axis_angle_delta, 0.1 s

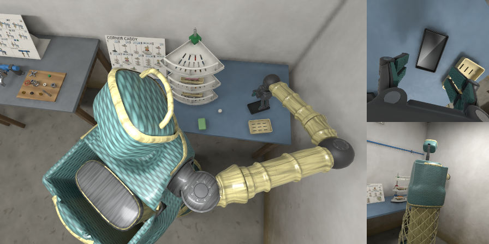R 762 -156 105, 0 0 -100, -53 -85 1, 92. Base. Camera 52 -221 1297, 22 27 -94, 66 -75 -6

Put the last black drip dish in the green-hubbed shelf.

position: 0.1 -0.2 -0.5
base: 0.0 0.0 0.0
